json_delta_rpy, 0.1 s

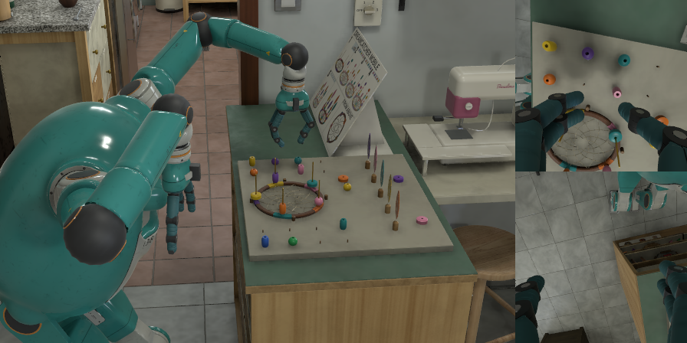R 262 -238 1055, 0 0 -100, 0 100 0, 126, tips 0 -75 146, 12 74 147, -12 74 147. L 447 377 952, -3 -1 -100, 95 30 -3, 39, tips 0 28 145, 12 -28 147, -12 -27 147. Base. Camera 531 -1449 1826, -8 88 -47, 100 9 -1

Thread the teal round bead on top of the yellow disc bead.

{"left": {"position": {"x": 4.4, "y": 13.2, "z": -12.6}}}
